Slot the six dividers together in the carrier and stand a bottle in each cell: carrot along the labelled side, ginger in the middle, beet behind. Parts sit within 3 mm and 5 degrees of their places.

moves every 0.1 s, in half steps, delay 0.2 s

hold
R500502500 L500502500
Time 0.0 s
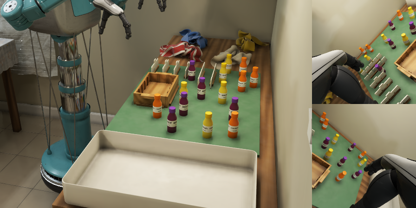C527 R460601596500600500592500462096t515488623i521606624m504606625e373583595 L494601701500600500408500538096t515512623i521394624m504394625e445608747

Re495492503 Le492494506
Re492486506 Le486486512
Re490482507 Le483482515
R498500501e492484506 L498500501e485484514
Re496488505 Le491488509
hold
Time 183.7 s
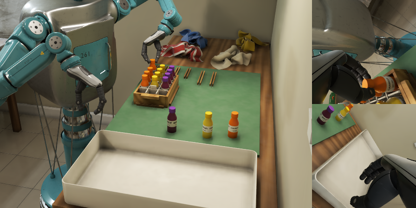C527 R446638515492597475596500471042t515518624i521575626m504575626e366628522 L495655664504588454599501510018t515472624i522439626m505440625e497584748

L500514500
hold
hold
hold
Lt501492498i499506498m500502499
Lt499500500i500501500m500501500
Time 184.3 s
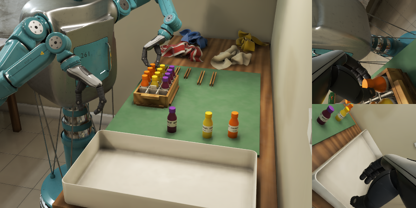C527 R446638515492597475596500471042t515518624i521575626m504575626e366628522 L495659664504588454599501510018t515472624i522439626m505440625e499587747

Lt500501500i500499500m500499500
Lt500501500i500498500m500498500
Lt501502500i500498500m500497500
L500498500t500502500i500497500m500497500
L500490500t500508500i500490500m500490500
L502476500500498500500t500509500i500488499m500488500
L508464498500496500500t500505500
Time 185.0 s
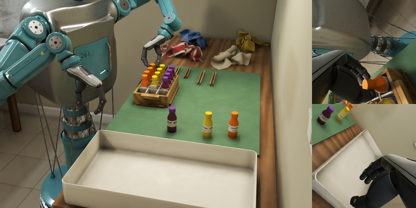C527 R446638515492597475596500471042t515518624i521575626m504575626e366628522 L495659664504589454599501510025t515476625i522435626m504436625e499587747

L518458493500490502500i499496500
L535462486502480502500i499499500
L551472480502470504500e504496496
L557480478500464504500
L559482477500462504500
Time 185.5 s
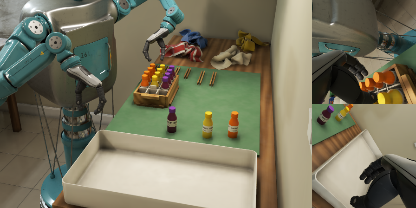C527 R446638515492597475596500471042t515518624i521575626m504575626e366628522 L501650663508589455598501521043t515482625i521424626m504425625e497584748

L559482477502462504500
L559484477502460504500
L561484475502460504500
L559484475502460504500
L559484475502460504500
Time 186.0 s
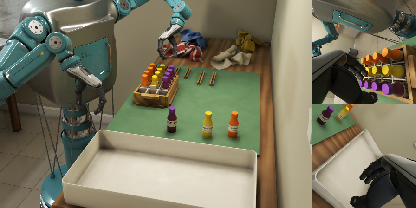C527 R446638515492597475596500471042t515518624i521575626m504575626e366628522 L517645657519590462584504553042t515482625i521424625m504425625e499585746

L561484477502460504500
L561482477502460504500
L559482475500462504500
L557484476500466504500
L555486478502470502500
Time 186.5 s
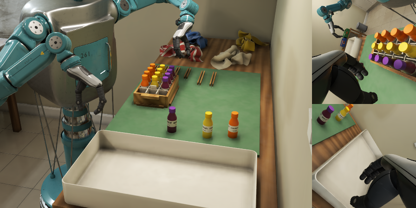C527 R446638515492597475596500471042t515518624i521575626m504575626e366628522 L535640650528592473557506582043t515482625i521424625m504425625e505593743

L545488482502480502500
L532490489500488500500
L516494493
hold
hold
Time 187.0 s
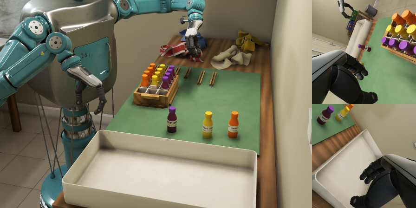C527 R446638515492597475596500471042t515518624i521575626m504575626e366628522 L545638647530593479543507590042t515482625i521424625m504425625e510605739

hold
B500500504
B500500516
B500501532
B500501546
B500501558
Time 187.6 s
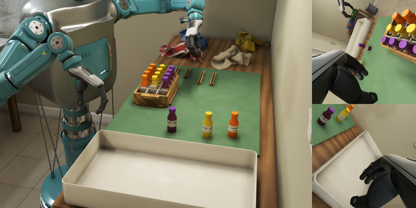C527 R449638515493597475596500473042t515518624i521575626m504575626e368628522 L545638649531593480541506591042t515482625i521424625m504425625e508605740

B500501565
B500501567
B500501565
B500501558
L500500500 B500501547
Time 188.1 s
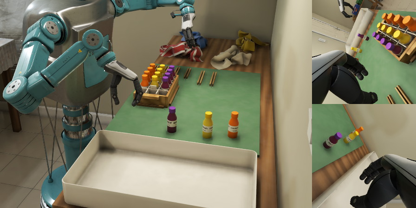C527 R478638529498597474600500494042t515518624i521575626m504575626e398628517 L542638681535593487520507598042t515482625i521424625m504425625e486605762

B500501533
B500500517
hold
hold
hold
